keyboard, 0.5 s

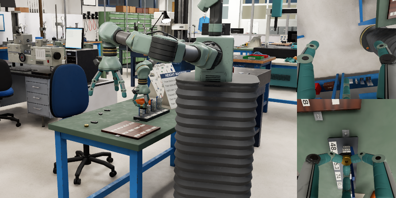R -33 516 2099, 0 100 1, -42 0 91, 18, tips 0 -18 132, 15 10 132, -12 7 130. L -155 278 1395, 0 100 0, 22 0 97, 142, tips 0 82 147, 71 -41 147, -71 -41 147. Base. Camera 582, 0 22 98, 100 -1 0

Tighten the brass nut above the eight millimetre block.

R> s5 e59 x15 thumb 0 -2 3 index 3 1 4 middle -2 2 4
